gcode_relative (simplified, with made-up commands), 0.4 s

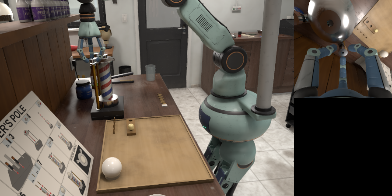R 598 8 285, 1 0 -100, -16 99 0, 35, tips 0 -26 147, 22 12 146, -22 12 147. Base. Camera 454 982 494, -8 -92 -39, -99 10 -3

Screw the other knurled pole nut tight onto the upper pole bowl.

G91 G1 X0.1 Y0.0 Z-1.3 A-0.3 B-0.1 C48.5 S34.2
